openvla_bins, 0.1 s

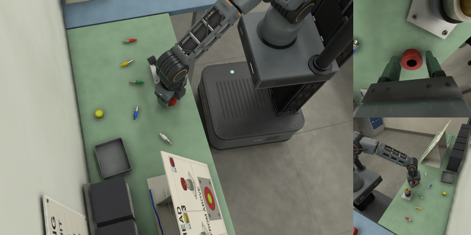R -22 -71 1096, -6 38 92, 66 -68 32, 59. Camera 1009, 5 -38 -92

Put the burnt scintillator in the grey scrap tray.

127 118 121 143 129 141 148
